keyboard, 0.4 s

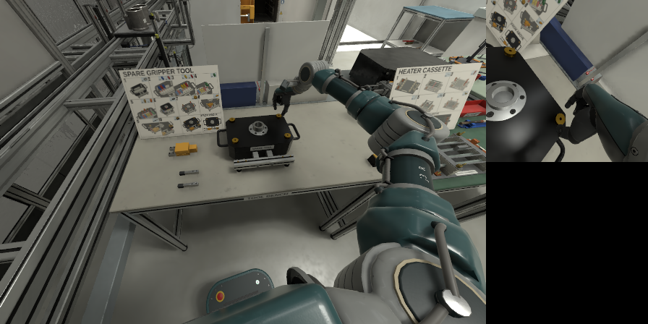R 164 439 637, -2 100 -2, -50 1 87, 24, tips 15 20 124, 15 74 125, 7 43 73, -10 40 63, -22 39 57. Base. Head -17 52. Camera 1421, 0 79 61, 100 0 0

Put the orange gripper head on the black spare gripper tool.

> r13 x1 middle -1 0 1 ring 0 0 2 little 0 1 1
